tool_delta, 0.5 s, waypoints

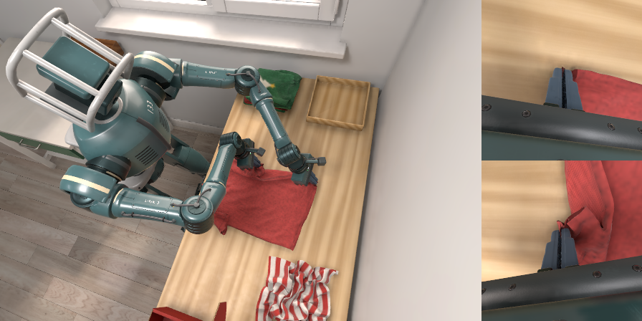R -80 1019 469, 36 93 1, -8 3 -100, 2. L 136 1027 386, 46 88 -14, -36 4 -93, 3. Base. Camera 1045, -13 89 43, 99 14 0

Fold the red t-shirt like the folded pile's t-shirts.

R499504453511515515499 L505502491502499501497 B500500500
